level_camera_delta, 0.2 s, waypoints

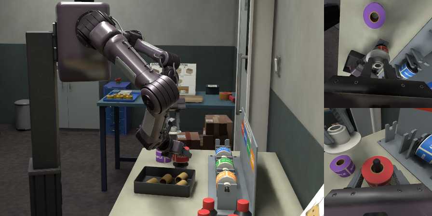R 79 541 1699, 50 52 70, 81 0 -58, 67. L 48 448 1754, 9 94 -34, 97 0 24, 27. Base. Camera 614, 0 20 98, 100 0 0

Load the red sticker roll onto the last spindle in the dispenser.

R500514498499500501490 L528510450502500500474 B500500500
